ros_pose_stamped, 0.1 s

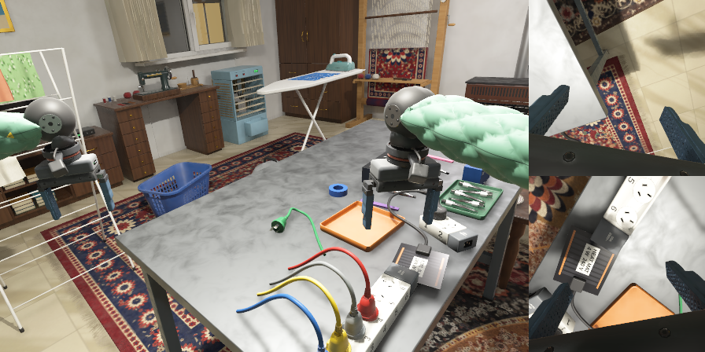R 550 -694 137, 0 5 -100, 11 99 4, 110. L 781 -58 159, 2 -1 -100, 2 100 -1, 107. Camera 46 -364 498, 90 -14 -40, -19 -98 -9
right_pose: {position: {x: 0.5505, y: -0.6943, z: 0.1370}, orientation: {x: -0.057, y: -0.998, z: -0.022, w: 0.002}}
right_gripper: {position: 0.1100}
left_pose: {position: {x: 0.7813, y: -0.0578, z: 0.1593}, orientation: {x: 0.011, y: 1.000, z: -0.003, w: 0.009}}
left_gripper: {position: 0.1072}

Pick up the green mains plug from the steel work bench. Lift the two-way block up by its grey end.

right_pose: {position: {x: 0.5535, y: -0.7054, z: 0.1347}, orientation: {x: -0.131, y: -0.990, z: -0.048, w: 0.006}}
right_gripper: {position: 0.1070}
left_pose: {position: {x: 0.7819, y: -0.0838, z: 0.1575}, orientation: {x: 0.033, y: 0.999, z: -0.010, w: 0.024}}
left_gripper: {position: 0.1042}
